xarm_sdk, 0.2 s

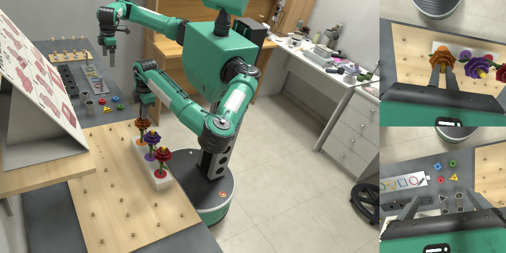R 496 -265 267, 0 0 -100, 2 100 0, 110. L 483 141 212, 0 1 -100, 1 100 1, 14. Base. Camera 880 1002 922, -47 -63 -62, -86 50 15
right.set_servo_cartesian([495.9, -264.9, 267.1, 179.8, 0.1, 179.0])
right.set_gripper_position(850)
left.set_servo_cartesian([482.7, 141.4, 211.7, 179.6, -0.2, 179.5])
left.set_gripper_position(110)
base.move(0.0, 0.0, 0.0)

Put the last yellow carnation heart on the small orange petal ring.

right.set_servo_cartesian([496.1, -264.6, 267.0, 179.9, 0.1, 179.0])
left.set_servo_cartesian([482.8, 141.2, 207.0, 179.6, -0.1, 179.5])
left.set_gripper_position(93)
base.move(-0.1, 0.0, 0.0)
